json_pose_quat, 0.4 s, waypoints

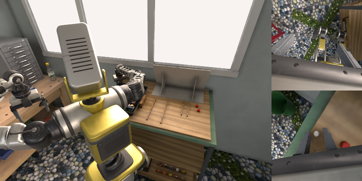R 615 -446 32, 34 -8 -94, -23 -97 0, 32. L 290 230 278, 0 0 -100, 0 -100 0, 110. Base. Camera -480 136 768, 68 -48 -56, -60 -80 -5
{"right": {"position": [0.615, -0.446, 0.032], "rotation": [0.021, 0.978, -0.113, 0.174], "gripper": 0.032}, "left": {"position": [0.290, 0.230, 0.278], "rotation": [0.000, -1.000, -0.001, -0.002], "gripper": 0.110}, "base": [0.000, 0.000, 0.000]}

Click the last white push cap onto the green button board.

{"right": {"position": [0.615, -0.446, 0.033], "gripper": 0.000}, "left": {"rotation": [0.001, -1.000, 0.000, -0.002]}}
